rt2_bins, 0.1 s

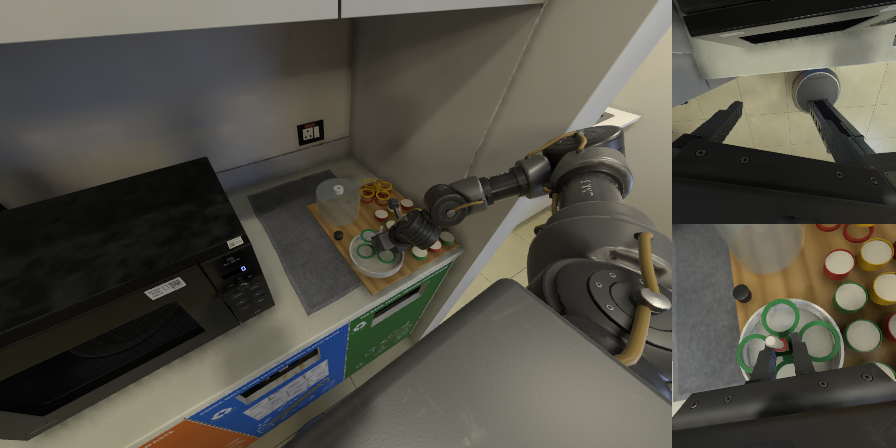R 462 -412 1001, 59 -3 -81, -4 -100 0, 21. L 350 330 1313, 0 0 -100, -34 -94 0, 110. Base. Head -32 46. Camera 119 -43 1582, 59 -37 -72, -53 -85 0

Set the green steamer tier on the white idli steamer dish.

0 128 128 121 128 128 128 255 128 128 128 128 128 128 0 128 128 128 128 128
